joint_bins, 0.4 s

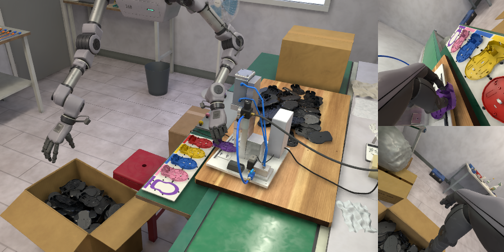R joints 42 -10 24 147 34 -150, 641 -77 51, -1 -11 -99, 100 -9 0, 96, tips 15 -12 123, 26 105 124, 5 106 125, -16 106 122, -40 102 103. L joints -37 33 95 -28 -29 51, 279 517 85, 3 37 -93, -99 -14 -9, 4, tips 15 -33 125, 22 -59 125, 5 -44 67, -12 -41 59, -27 -39 54. Torso joints 580. Base. Camera 1493 930 963, -77 -36 -53, -44 90 2

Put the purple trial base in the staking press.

128 128 128 128 128 128 255 128 128 128 128 128 128 128 128 128 128 128 128 128 128 128 129 135 119 125 137 136 0 128 128 128 128 128 128 128 128 128 128 128 128 128 128 128 128 128 128 128
